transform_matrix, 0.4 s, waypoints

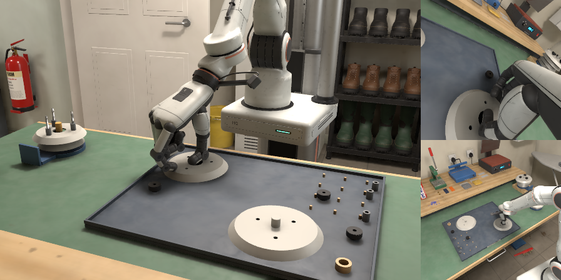R 617 29 845, 5 -2 -100, 94 -34 5, 18, tips 24 37 154, 25 91 155, 9 62 94, -14 59 83, -31 58 76. Base. Camera 1359 528 1263, -81 -46 -36, -50 87 0
matrix: 0.346 0.937 0.051 0.617 0.938 -0.345 -0.020 0.029 -0.001 0.055 -0.998 0.845; gripper: 0.018; thumb: 0.024 0.037 0.154; index: 0.025 0.091 0.155; middle: 0.009 0.062 0.094; ring: -0.014 0.059 0.083; little: -0.031 0.058 0.076
base: 0.000 0.000 0.000

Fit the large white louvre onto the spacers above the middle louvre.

matrix: 0.346 0.936 0.063 0.617 0.938 -0.345 -0.023 0.029 0.000 0.067 -0.998 0.847; gripper: 0.014; thumb: 0.024 0.041 0.153; index: 0.025 0.088 0.155; middle: 0.009 0.063 0.093; ring: -0.015 0.060 0.082; little: -0.030 0.058 0.076
